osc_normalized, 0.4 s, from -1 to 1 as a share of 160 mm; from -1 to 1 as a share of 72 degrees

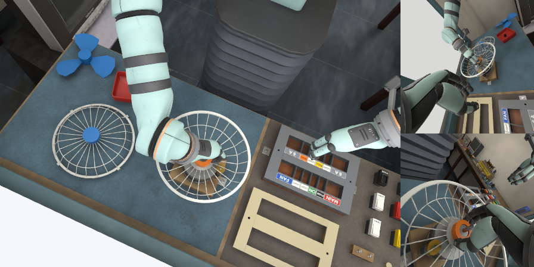R 513 -18 134, 0 -1 -100, -45 89 -1, 35, tips 13 16 104, 21 64 105, 5 63 105. L 435 204 252, 0 0 -100, -61 79 0, 22, tips 12 -22 105, 20 -57 106, 5 -57 105. Base. Camera 714 -15 756, -38 -5 -93, -38 92 11

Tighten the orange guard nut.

[-0.007, 0.004, -0.002, 0.003, -0.004, -0.645, 0.52, 0.001, 0.016, -0.002, -0.004, -0.028, -0.003, 0.002, -0.028, -0.003, 0.001, -0.003, 0.000, 0.000, 0.000, 0.000, 0.45, 0.000, 0.000, 0.000, 0.000, 0.000, 0.000, 0.000, 0.000, 0.000, 0.000, 0.000, 0.000]
